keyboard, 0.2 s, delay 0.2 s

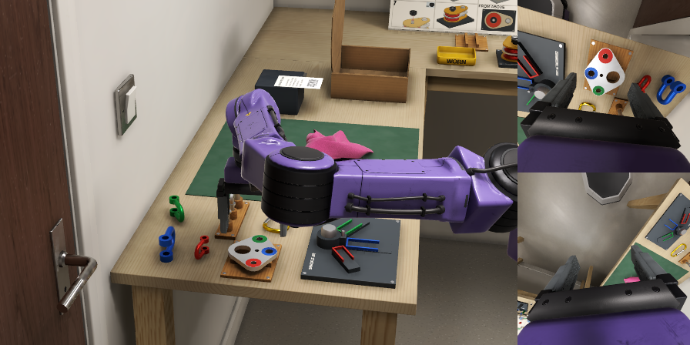R 512 488 1452, 0 100 0, -89 0 -47, 94. L -9 764 1319, 0 100 0, -99 0 12, 94. Camera 839, 0 45 89, 100 0 0

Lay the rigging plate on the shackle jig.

L> f16
